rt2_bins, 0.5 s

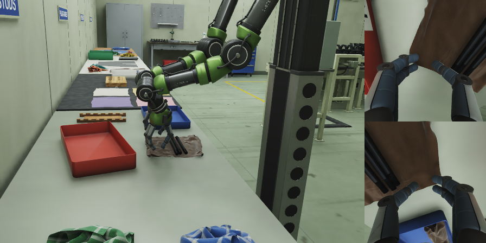R 478 -101 862, 10 -1 -100, 96 -26 10, 28, tips 0 -23 146, 12 22 147, -12 22 147. L 491 82 862, 9 0 -100, -96 -26 -8, 27, tips 0 23 146, 12 -21 146, -12 -22 147. Base. Camera 668 1257 1316, -22 -93 -29, -98 21 4

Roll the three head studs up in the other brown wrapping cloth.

0 128 128 128 128 128 128 198 128 128 128 128 128 128 128 128 128 128 128 128 128 128 128 200 128 128 128 128 128 128 128 128 128 149 128 128
